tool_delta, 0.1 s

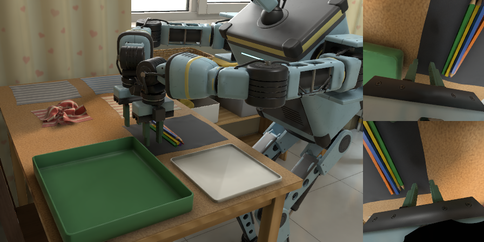R -133 474 1071, 0 100 -1, -86 0 -51, 30. L -61 478 953, 1 100 0, 86 -1 52, 29. Base. Camera 506, 2 40 92, 100 -5 0

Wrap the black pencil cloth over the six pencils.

R500499506 L500499505500500500500
